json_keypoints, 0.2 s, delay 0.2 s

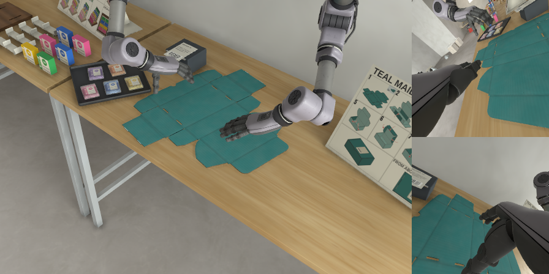R -23 -276 970, -13 16 -98, -63 75 21, 96, tips 15 -12 123, 26 105 124, 5 106 125, -16 106 122, -40 102 103. L 132 42 927, 0 -7 -100, 3 100 -7, 30, tips 55 -104 74, 30 -143 97, 5 -153 102, -20 -145 97, -44 -122 85. Base. Camera 1206 189 1915, -71 -20 -67, -27 96 0
{"right": {"points": [-7.7, -295.6, 1087.0, 13.1, -319.4, 957.5, -60.0, -232.6, 981.8], "thumb": [15.1, -12.1, 123.1], "index": [25.9, 105.5, 124.4], "middle": [5.0, 106.4, 125.3], "ring": [-16.1, 106.3, 121.7], "little": [-39.7, 102.1, 103.2]}, "left": {"points": [132.7, 50.2, 1046.8, 133.3, 66.7, 925.4, 131.6, 17.2, 928.8], "thumb": [55.1, -103.5, 74.4], "index": [30.3, -142.9, 96.9], "middle": [5.0, -153.4, 101.8], "ring": [-20.1, -144.6, 97.2], "little": [-44.3, -122.4, 85.4]}, "base": [0.0, 0.0, 0.000]}

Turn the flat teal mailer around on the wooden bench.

{"right": {"points": [-7.2, -294.4, 1086.8, 13.6, -318.2, 957.4, -59.5, -231.5, 981.6], "thumb": [15.0, -12.0, 123.1], "index": [25.9, 105.4, 124.4], "middle": [5.0, 106.3, 125.3], "ring": [-16.1, 106.2, 121.8], "little": [-39.7, 102.0, 103.2]}, "left": {"points": [133.7, 51.4, 1047.1, 134.3, 67.8, 925.7, 132.6, 18.3, 929.2], "thumb": [54.7, -103.9, 74.4], "index": [30.1, -143.1, 96.7], "middle": [5.0, -153.5, 101.6], "ring": [-19.9, -144.6, 97.1], "little": [-44.3, -123.4, 83.4]}, "base": [-30.7, 29.3, -0.234]}
